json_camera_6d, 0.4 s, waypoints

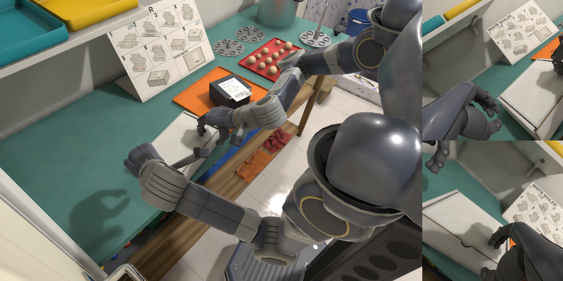R 0 -11 848, -21 54 82, -82 -55 16, 42, tips 16 20 124, 24 77 126, 7 79 126, -10 41 61, -21 40 55. L -149 70 712, -6 39 92, 58 76 -29, 9, tips 15 -35 124, 23 -59 126, 6 -59 125, -10 -41 66, -21 -39 60. Base. Camera 1544, 2 -65 -76
{"right": {"position": [0.000, -0.011, 0.848], "rotation": [-0.536, 0.638, -0.553, -0.819, -0.553, 0.155], "gripper": 0.042, "thumb": [0.016, 0.020, 0.124], "index": [0.024, 0.077, 0.126], "middle": [0.007, 0.079, 0.126], "ring": [-0.010, 0.041, 0.061], "little": [-0.021, 0.040, 0.055]}, "left": {"position": [-0.149, 0.070, 0.712], "rotation": [0.809, -0.518, 0.277, 0.585, 0.759, -0.287], "gripper": 0.009, "thumb": [0.015, -0.035, 0.124], "index": [0.023, -0.059, 0.126], "middle": [0.006, -0.059, 0.125], "ring": [-0.010, -0.041, 0.066], "little": [-0.021, -0.039, 0.060]}, "base": [0.000, 0.000, 0.000]}

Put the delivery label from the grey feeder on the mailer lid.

{"right": {"position": [0.020, -0.072, 0.839], "rotation": [-0.535, 0.637, -0.554, -0.819, -0.553, 0.154], "gripper": 0.047, "thumb": [0.015, 0.015, 0.124], "index": [0.024, 0.078, 0.126], "middle": [0.007, 0.079, 0.125], "ring": [-0.010, 0.040, 0.066], "little": [-0.021, 0.039, 0.059]}, "left": {"position": [-0.149, 0.070, 0.712], "rotation": [0.809, -0.519, 0.277, 0.585, 0.759, -0.286], "gripper": 0.008, "thumb": [0.015, -0.035, 0.125], "index": [0.023, -0.058, 0.125], "middle": [0.006, -0.059, 0.125], "ring": [-0.010, -0.041, 0.066], "little": [-0.021, -0.039, 0.059]}, "base": [0.000, 0.000, 0.000]}
